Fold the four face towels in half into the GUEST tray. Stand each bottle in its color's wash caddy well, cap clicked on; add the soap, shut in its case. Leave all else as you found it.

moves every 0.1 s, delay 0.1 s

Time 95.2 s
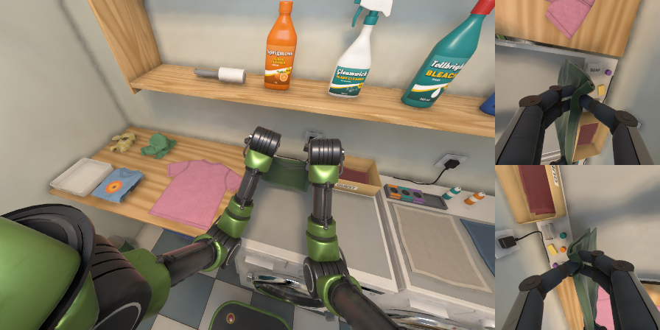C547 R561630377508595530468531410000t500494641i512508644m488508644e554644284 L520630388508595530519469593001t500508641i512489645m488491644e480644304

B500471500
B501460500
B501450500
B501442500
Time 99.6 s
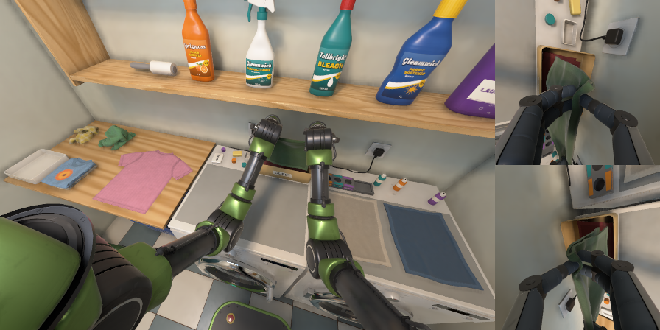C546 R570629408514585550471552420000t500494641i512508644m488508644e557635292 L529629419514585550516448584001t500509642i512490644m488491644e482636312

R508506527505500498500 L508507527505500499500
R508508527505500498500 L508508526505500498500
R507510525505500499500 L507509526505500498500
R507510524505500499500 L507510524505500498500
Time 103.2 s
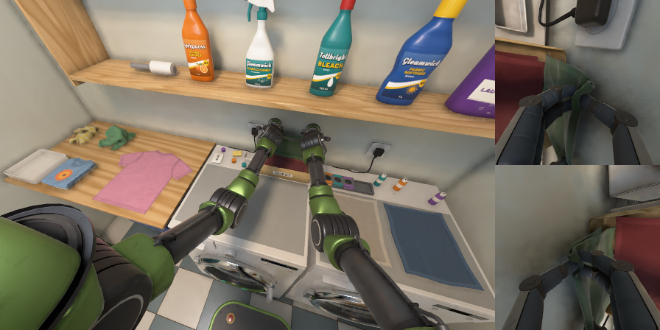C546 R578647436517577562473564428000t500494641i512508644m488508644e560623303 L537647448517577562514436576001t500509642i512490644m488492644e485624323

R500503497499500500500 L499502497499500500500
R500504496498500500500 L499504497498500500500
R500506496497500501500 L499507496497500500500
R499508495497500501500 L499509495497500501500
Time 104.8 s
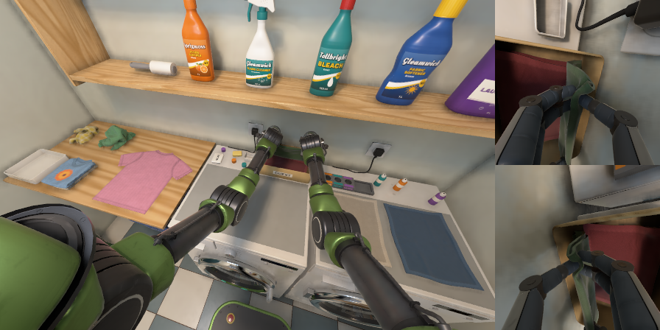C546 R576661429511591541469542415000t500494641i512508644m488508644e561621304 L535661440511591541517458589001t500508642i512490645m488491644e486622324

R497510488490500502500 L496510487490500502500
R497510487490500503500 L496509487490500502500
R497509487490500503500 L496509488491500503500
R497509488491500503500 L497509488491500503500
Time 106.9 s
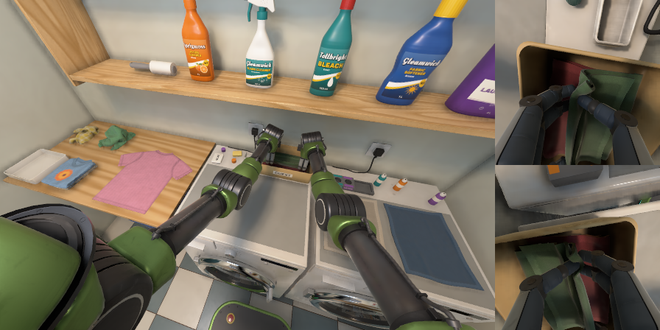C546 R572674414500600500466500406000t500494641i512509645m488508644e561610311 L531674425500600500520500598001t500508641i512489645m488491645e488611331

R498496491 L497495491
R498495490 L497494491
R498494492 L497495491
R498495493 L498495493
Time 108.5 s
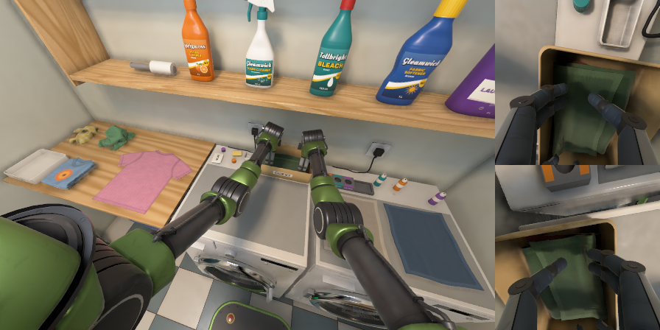C546 R571669411500600500466500406032t500475645i512524647m488524646e561615308 L530669423500600500520500598032t500525646i512476647m488476647e487616328

R500487498t500497500i500503500m500504500 L499487498t500503499i500496500m500497500
R499484497t500496500i500504500m500505500 L499483498501500500500t500503500m500497500
R499478496501500500500t500496500i500505500 L499478496t500504500i500496500m500495500
R498473494502499499500m500503500 L498474494502500499500t500504500i500496500
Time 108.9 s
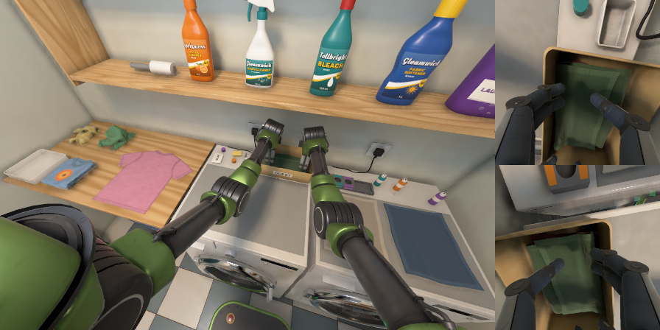C546 R571664411500600500466500406040t500471645i512528647m488528646e561615308 L530664422500600500520500598039t500529646i512472647m488473647e487616328

R498472493503499499500t500495500i500505500m500505500 L498473493503500499500t500506500i500495500m500494500
R498474492503500499500m500504500 L498474492503500499500t500504500m500496500
R498477492 L498477491503500499500
R498481491502500499500 L497480491
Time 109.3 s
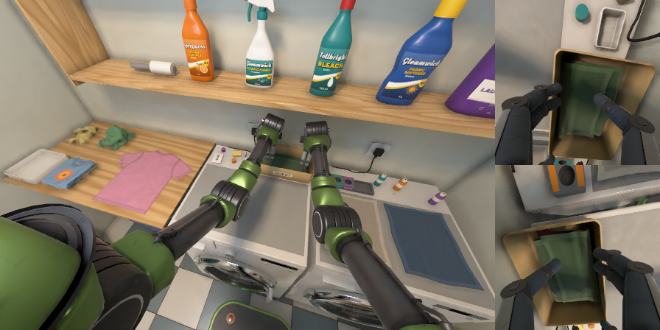C546 R571655409501600504467504406049t500466645i512532647m488532646e561619306 L529655420501600504520496598049t500534645i512468647m488468647e487620326

R498485490503500499500 L497484491503500500500
R498488490 L497488491502500500500
R498492493502500500500 L498493493502500500500
L499496495
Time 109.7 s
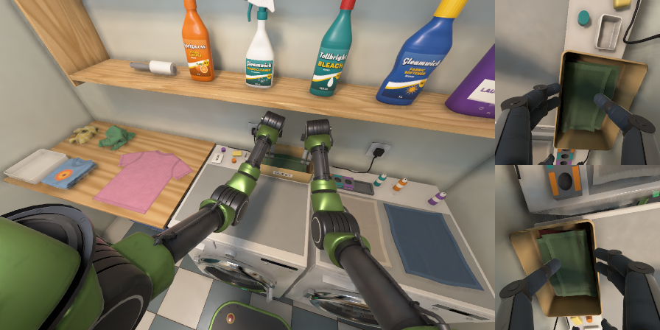C546 R570651406502600506467507406050t500466645i512533647m488533646e560622303 L529651418502600507520493598049t500534645i512468647m488467647e486623324

hold
hold
hold
hold
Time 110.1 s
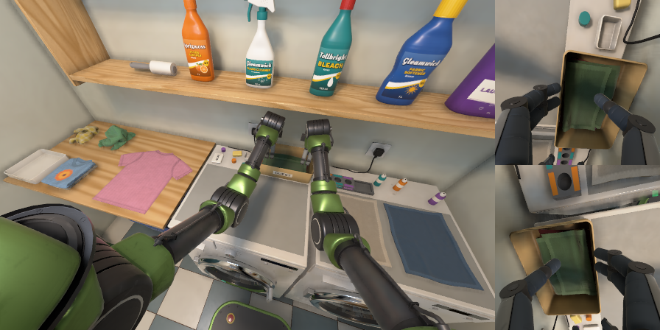C546 R570651407502600507467507406050t500466645i512533647m488533646e560622303 L529651418502600507520493598049t500534645i512468647m488467647e486623323

hold
R500500501501500499500t500501500i500499500m500499500 L501500502501500499500t500499500m500501500
R500501505502500499500m500500501 L502501505502500499500i500501500m500501500
R499503509503500499500t500506499i500495499m500496499 L504503508503500499500t500495499i500504499m500504499
R499504513504500499500t500503500i500497500m500497500 L506504511504500499500t500497500i500504500m500503500
R499506516506500499500t500506499i500495499m500495499 L508506514506500498500t500494499i500505499m500505499
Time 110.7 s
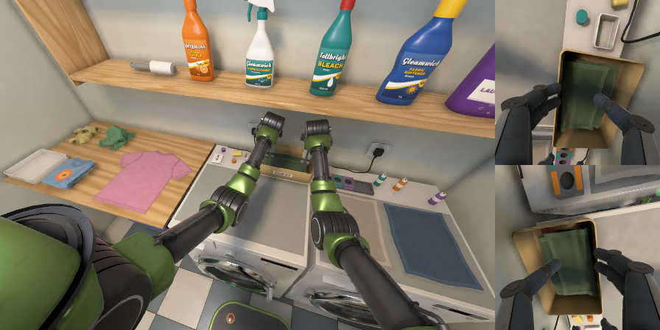C546 R570651409503600509467509406045t500469645i512530646m488531646e560621304 L530652420502600509519491598045t500531645i512469646m488469646e486622324

R499508519507500498500t500515496i500488498m500488498 L509508516507500498500t500485496i500512498m500512498
R499510520508500498500t500504500i500496500m500496500 L509509517508500498500t500496500i500504500m500504500
R499511519508500498500t500504500i500497500m500497500 L509510517508500498500t500494499i500506499m500505499
R499511517509500498500t500511497i500490498m500490498 L508511515508500498500t500502502i500500501m500500501
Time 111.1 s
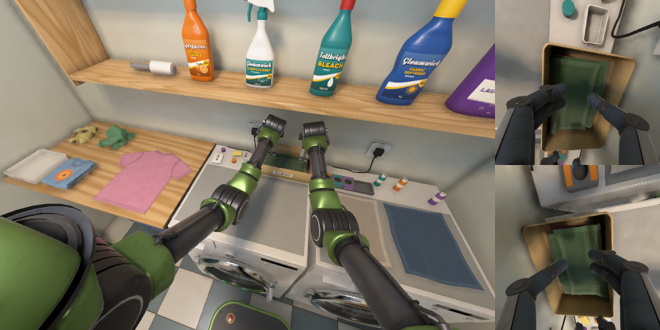C546 R570654415504599515467516407027t500479643i512523645m488523645e559620305 L532654425504599516519484597027t500521643i512477645m488477645e487621324

R500511515509500497500t500502502i500497501m500497501 L507512513509500497500t500496500i500504500m500503500
R500512513509500497500i500497501m500497501 L506513511509500497500t500486495i500511497m500511497
R501513510508500497500t500499502i500500501m500500501 L504513509508500498500t500498501i500503501m500503501
R501514508507500498500t500509497i500493498m500493498 L503513507507500498500t500495499i500505499m500505499
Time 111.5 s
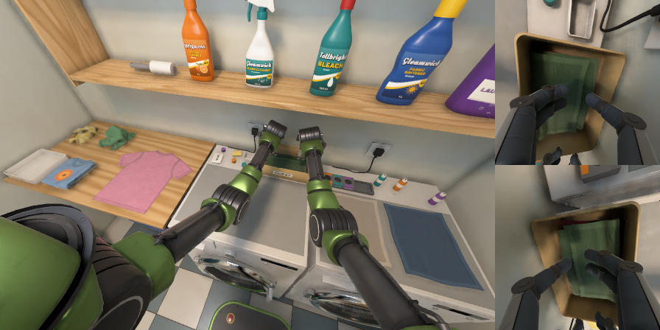C546 R570659422507596526468527409022t500480645i512519646m488520646e558620305 L535659431507596526518473594016t500515642i512483645m488482644e487622324

R501515506505500499500t500499500i500501500m500500501 L502514506506500498500t500488496i500511497m500511497
R502515505505500499500i500502501m500501501 L501515505505500499500t500504502i500497501m500498501
R502516505504500499500 L501516505504500499500i500495502
R502517504504500499500 L501517505504500499500
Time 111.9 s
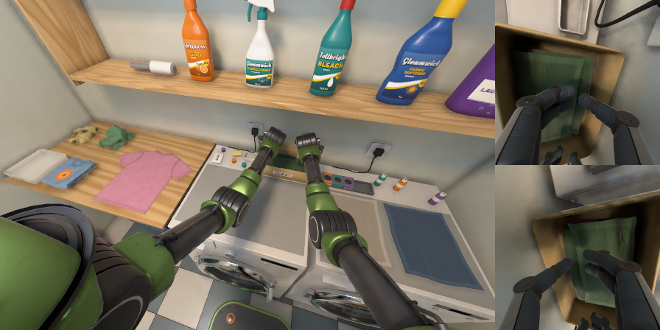C546 R570663425509594532468533411019t500482645i512518646m488518646e558621304 L536664434509594532518467593003t500509641i512489644m488488643e487623323

R501517504504500499500 L501518504504500499500
R501518503504500499500 L501518503504500499500
R500518502504500499500 L501518501504500499500t500501500
R500516500504500499500 L500516500504500499500
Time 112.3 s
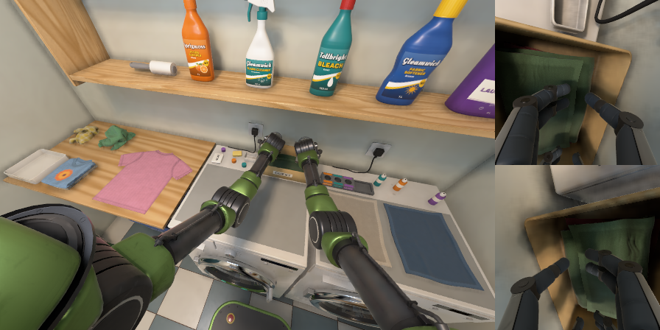C546 R571670427510593536469537413023t500479645i512519647m488519647e558621304 L537670436510593536518462591022t500520645i512481647m488481646e487623323

R500514499504500499500 L500515499503500499500
R500511498 L500511499503500499500
R500508499 L500508499
R500504499501500500500
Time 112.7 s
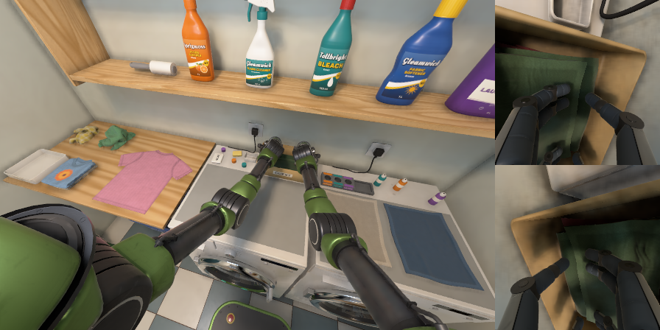C546 R571675427511591540469541414023t500479645i512519647m488519647e558622303 L537676436511591540517459590023t500520645i512481647m488481646e487624322

hold
hold
hold
R500499498 L499499499
R500500498 L499500499
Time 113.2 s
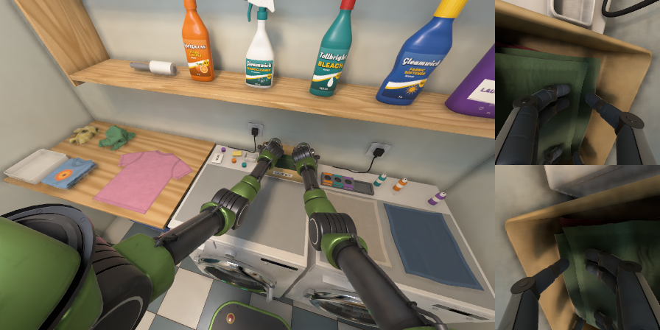C546 R571677427511591541469542415023t500479645i512519647m488519647e558622303 L537677437511591541517458589023t500520645i512481647m488481646e487624322

R501500499 L499501500
R501500500
R501499500 L500499501
R500499501 L500499501
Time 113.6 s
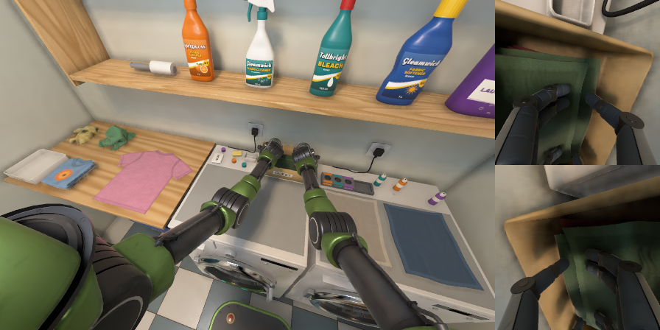C546 R571677428511591541469542415023t500479645i512519647m488519647e558621304 L537677437511591541517458589023t500520645i512481647m488481646e487623322

R501499501 L500499502
R501499502 L500499502
R502499503 L501498503
R501498504 L501498504
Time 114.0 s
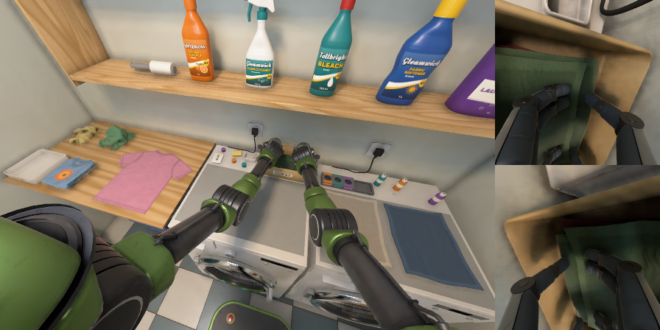C546 R571678429511591541469542415023t500479645i512520647m488519647e559618306 L538678438511591541517458589023t500520645i512481647m488481646e488621324

R502498505 L501498505
R502499505 L501499506
R503497506 L501498506
R502498504 L501499505
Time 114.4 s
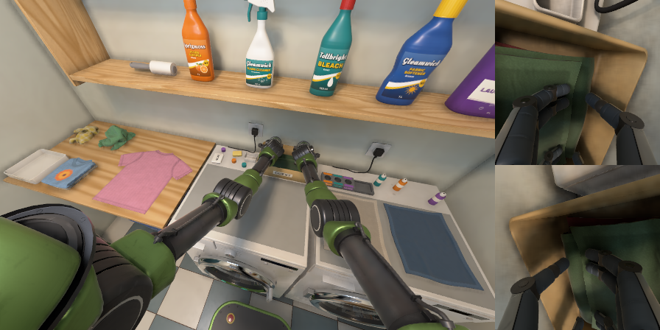C546 R572678432511591541469542415023t500479645i512520647m488519647e559611311 L538678441511591541517458589023t500520645i512481647m488481646e489615328

L500498502
hold
hold
R499497496
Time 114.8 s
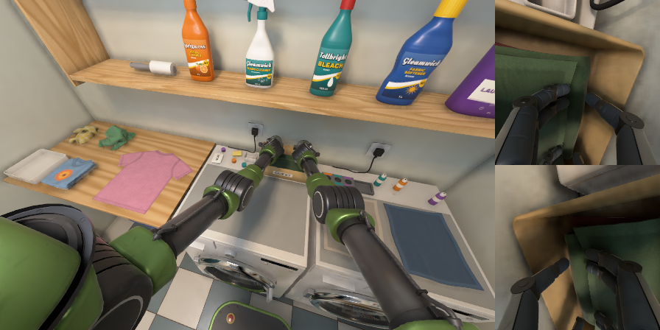C546 R573678433511591541469542415023t500479645i512520647m488519647e559604314 L539678442511591541517458589023t500520645i512481647m488481646e490611330

hold
hold
Ri500499499
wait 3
R500498494503500499500t500502499m500498499 L498498495503500499500t500498500i500502500m500501500
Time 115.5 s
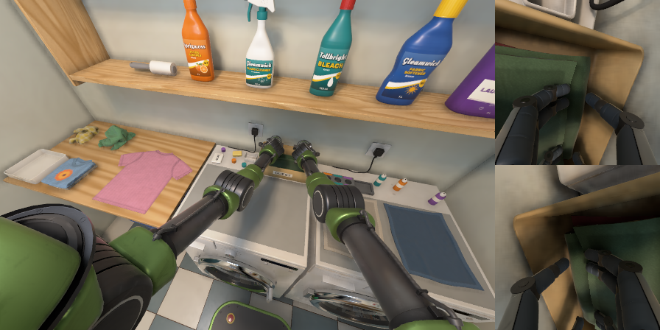C546 R572678433511591541469542415022t500479645i512519646m488519647e559604314 L539678442511591541517458589023t500520645i512481647m488481646e490611330

R499498491505500498500t500507498i500496499m500495498 L497498492505500498500t500493498i500505499m500504499
R498498488507500498500t500502499i500499500m500498499 L496499490507500498500t500498500i500502500m500501500
R498497488507500498500t500509497i500494498m500493498 L496498490507500498500t500491497i500507498m500507498
R498497491507500498500t500500501i500500501m500499501 L497498492507500498500t500500501i500501501m500501501
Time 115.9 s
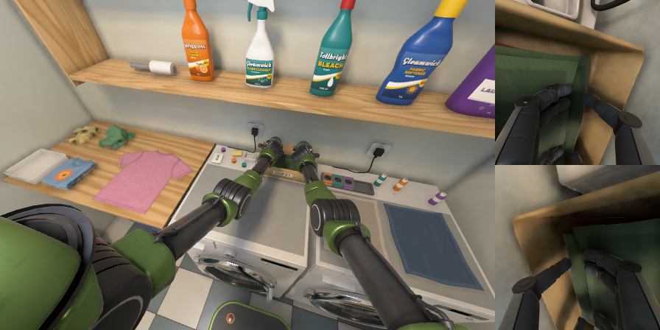C546 R572678432512589545470546417016t500484644i512517645m488516645e558615308 L538678441512589545516454587016t500516644i512484646m488483646e488619325

R499498494506500498500t500505498i500496499m500497499 L498498494506500498500t500496499i500504499m500503500
R500499496t500513495i500489497m500490497 Lt500491496i500508497m500507498
R500500497t500500501i500500501m500499500 L499500498t500502501i500498500m500500501
R500501498t500505499i500496499m500495499 Lt500505502
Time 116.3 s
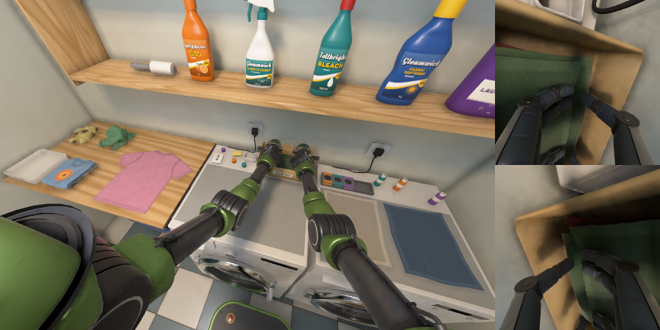C546 R572677431514585551471552420006t500489642i512513645m488512645e558623303 L538677440514585551515447584008t500512643i512488645m488486646e486625321

R500501498t500490505i500506503m500507503 L499501498i500494502
R500501499t500493503 L499501499
R500501498 L499502499
R501500500 L500501500m500499500
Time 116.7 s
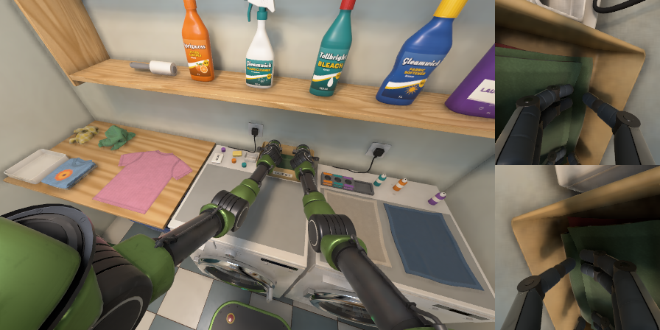C546 R572678431514585551471553420009t500487645i512513646m488513646e558623303 L538678440514585551515447583014t500516645i512485646m488486647e486625321

R501500501i500502500 L500500501i500499501
R502499502i500503500 L501499503m500499500
R502498503 L500498504m500499500
R502499503 L500499504
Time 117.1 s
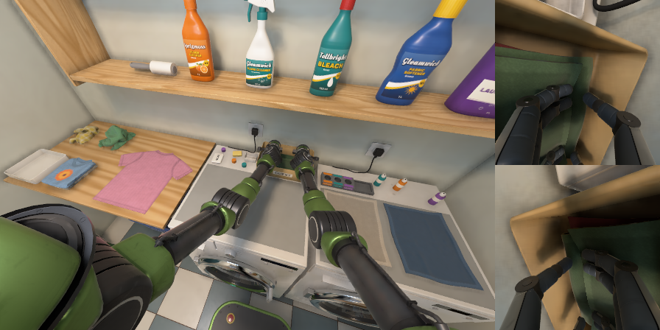C546 R572679432514585551471553420014t500484646i512515646m488515647e558620305 L538679441514585551515447583015t500517645i512484647m488485647e487623323

R501499503 L500499503
R501499502 L500499503
R502498502i500499501 L500499503
R502498503 L500498504
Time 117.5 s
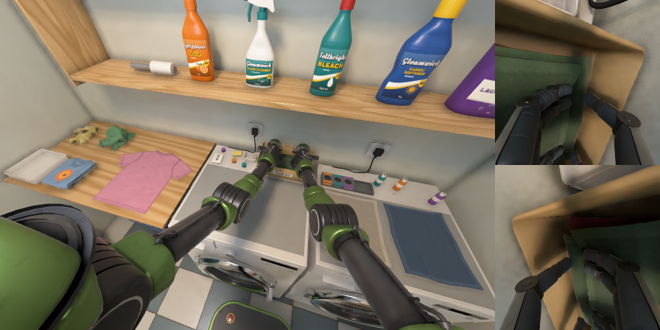C546 R572679434514585551471553420015t500484646i512517646m488516647e558616308 L539679443514585551515447584016t500517645i512484647m488484647e488619325

R502498502 L500498504
R501498501e501478512 L500499503i500501500
Ri500499500e501486507 L500499502e505479511
Le504483509
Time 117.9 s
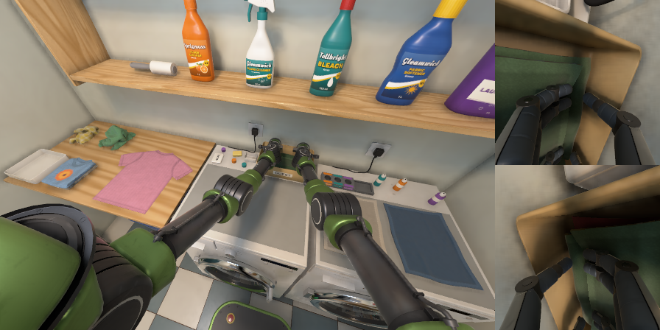C546 R573679435514585551471553420015t500484646i512516647m488516647e559608312 L539679445514585551515447584016t500517645i512484647m488484647e490614329

Ri500498499
hold
hold
hold
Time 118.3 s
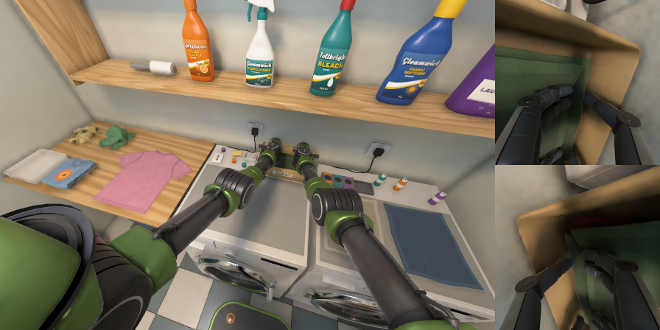C546 R573679436514585551471553420014t500484646i512515646m488516647e559606313 L540679446514585551515447584015t500517645i512485647m488484647e491609331

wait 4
R500497497e501505497 L498497497m500501500
R500496496e501510495 L498495497
R500493496i500500501e500515492 L498493497
R499491495i500501500e500518490 L498491496
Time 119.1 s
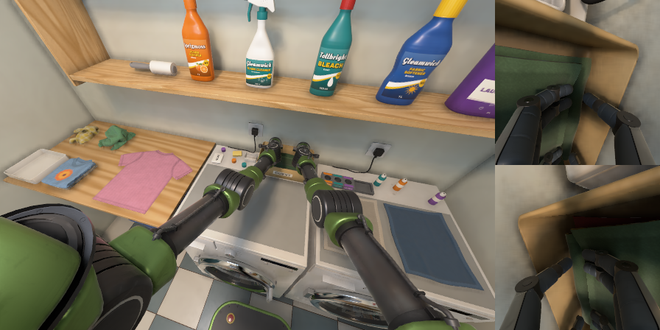C546 R573678436514585551471553420014t500484646i512515646m488516647e559607313 L540678446514585551515447584015t500517645i512485647m488485647e491610330

R499489494e500520489 L497489495500500501500
R499486493499500500500e500519489 L497486494
R499484493 L497484492499500500500m500499500
R498483492499500501500t500498500i500502500m500502500 L498483491498500500500t500502500i500498500m500498500
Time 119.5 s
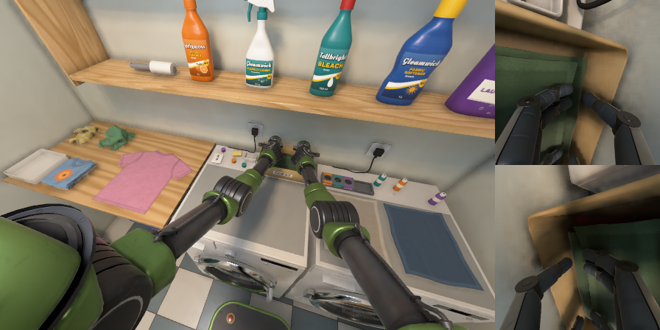C546 R573675435514585550471552420015t500484646i512516646m488516647e558615308 L539675445513585551516448584015t500517645i512485647m488485647e489615327

R498481490498500501500 L497481491497500501500
R498479489497500501500t500496500i500503500m500503500 L497479490497500501500t500503500i500496500m500496500
R499477487496500501500 L497476488496500501500
R498474485495499501500t500496500i500504500m500503500 L496475485496501501500t500504500i500496500m500496500
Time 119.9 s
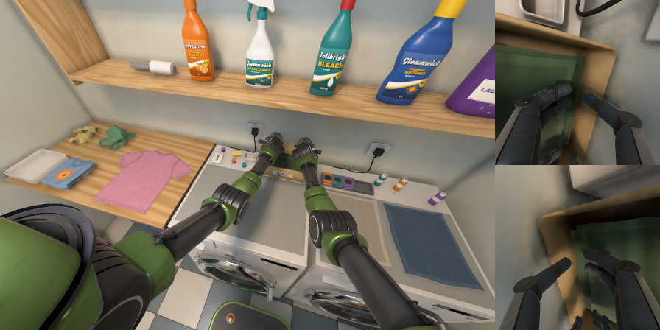C546 R572668432513587548470549418021t500481646i512518646m488518647e558622304 L538668442513587547516451586021t500519645i512482647m488482647e487622323

R498473482495499501500i500503500m500503500 L496473483495501501500t500503500
R498473480495500501500t500497500i500504500m500504500 L495473480495500502500t500504500i500496500m500496500
R498475478495500502500t500497500 L496474479495500502500
R498476477495500502500t500496500i500504500m500504500 L496477477495500502500t500504500i500496500m500496500
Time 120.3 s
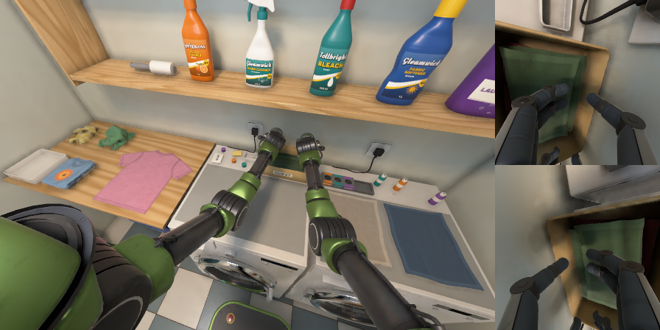C546 R572660426512589543470545416027t500478646i512522647m488521647e558625301 L537660436512590543517456588027t500523645i512478647m488479647e486625321

R499480476495500501500 L495480477496500501500
R499484476495500501500t500497500i500503500m500504500 L495484477495500501500t500504500i500496500m500496500
R499490475495500501500t500497500i500503500 L495490476495500501500
R500494474495500502500t500497500i500504500m500504500 L496494476494500502500t500503500i500496500m500496500
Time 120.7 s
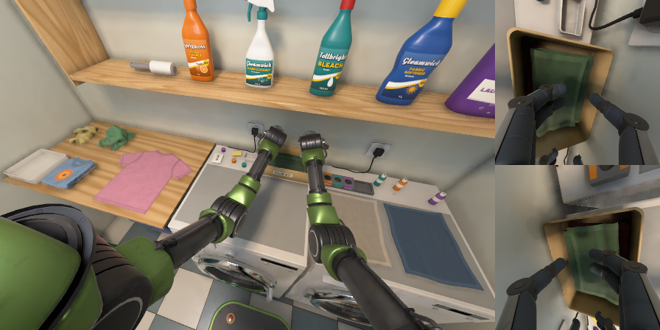C546 R571654418510592538469539413034t500474646i512525647m488525647e559629298 L536654429510592538517461590035t500527646i512475647m488475647e485629318

R501498472494500502500t500497500 L498498473494500502500
R503499470494500502500t500497500i500503500m500503500 L500499471494500502500t500504500i500496500m500496500
R505501468493500502500t500497500i500503500m500503500 L502500468494500502500t500503500
R506501466493500502500t500497500i500503500m500503500 L503501466493500502500t500504500i500497500m500497500
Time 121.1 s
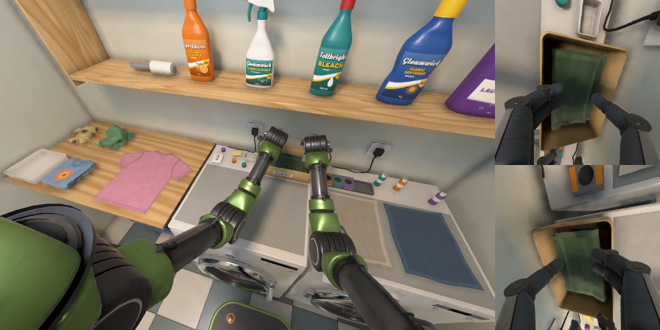C546 R572653409508594532468533411041t500470646i512529647m488529647e559633294 L535653420509595532518467593042t500530646i512471647m488471647e485632315

R507502464493500502500t500497500i500503500m500503500 L505501465493500502500i500497500m500497500
R508502463493500501500t500497500i500503500m500503500 L505503464493500502500t500504500i500496500m500496500
R509503462493500502500t500496500i500504500m500504500 L506503464493500502500
R509503463493500502500 L506503464493500502500t500503500i500496500m500496500
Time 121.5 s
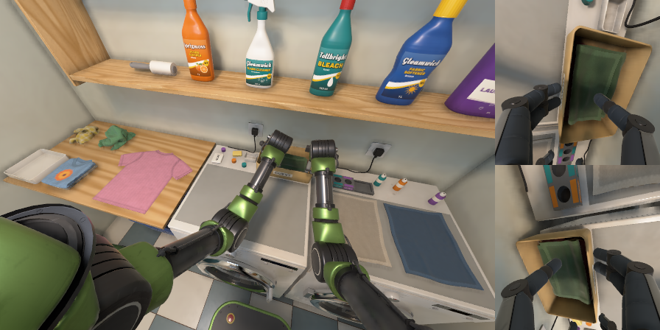C546 R575654395506597523468524408049t500466646i512532647m488532647e561639287 L537654406506597523519476595051t500534646i512467647m488467647e486636309

R509504464494500502500t500497500i500503500m500504500 L506504465493500502500t500503500
R508505465494501501500t500497500i500503500 L506504466494500502500i500497500m500497500
R508506466494502501500 L506506466495501501500t500502500
R507507467495502501500t500498500i500503500m500502500 L505508467495501501500t500502500i500498500m500498500
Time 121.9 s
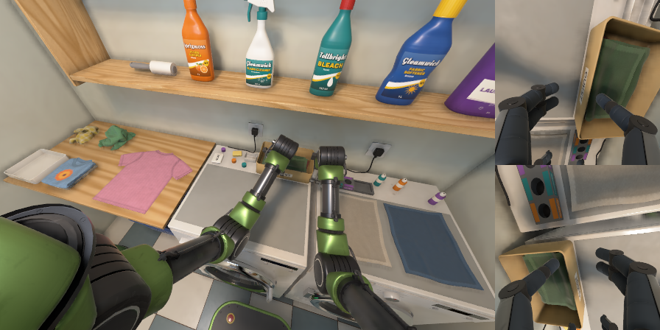C546 R578656383504599516467517407055t500463646i512536647m488536647e562644281 L539656394504599516520483597056t500537646i512464647m488464647e486639305

R508510467495502502500i500502500 L506510467495501501500
R508512467495502502500t500498500i500502500m500502500 L506512467495501502500t500502500i500498500m500498500
R508514467495503502500 L507514467495501502500
R508516467495503501500t500498500i500502500m500502500 L507516467495501501500t500502500i500498500m500498500
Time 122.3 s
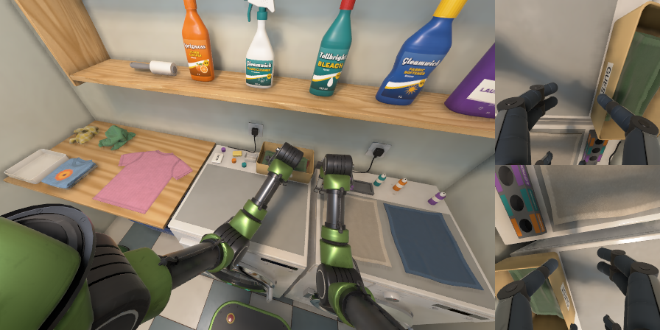C546 R581659373503599511464511407058t500462646i512537647m488537647e563647276 L541660384503599511521488597059t500539645i512463647m488463647e486642301

R509517467495503501500 L507517468495501501500
R509519467495502501500t500498500i500502500m500502500 L507519468496501501500t500502500i500498500m500498500
R508520468496502501500 L508519469496501501500t500501500
R508520470496502501500m500502500 L508520470496501501500t500501500
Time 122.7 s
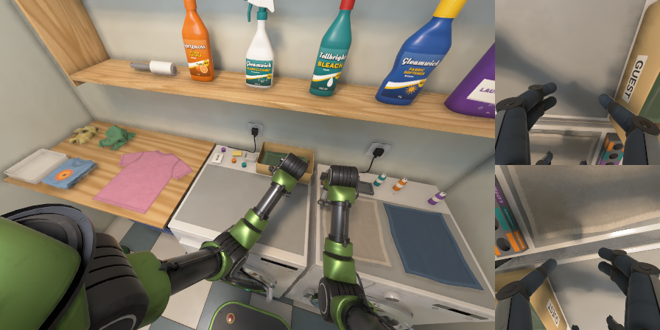C546 R584666362502600506461506408062t500460646i512539647m488539647e564651268 L544666373502600506522494597062t500540645i512461647m488461647e485645295

R508518474496502501500i500501500 L507518474496501501500t500501500
R506516478497502501500 L505516478497501501500
R505512483497501501500 L504513483497500501500
R503509487 L503509488
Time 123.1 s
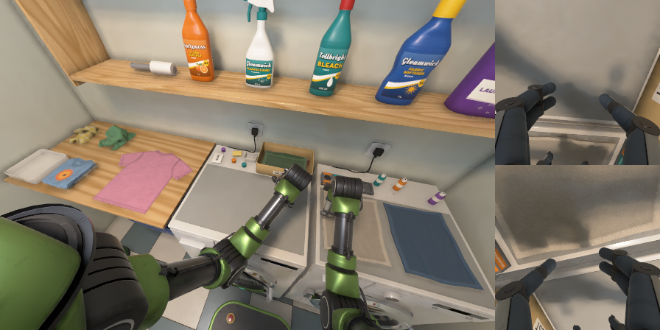C547 R586675350500600501458501409063t500459646i512540647m488540647e562657257 L546675362500600501524499597064t500541645i512460647m488460647e483650288

L501505492
R500502496 L500502496
hold
hold
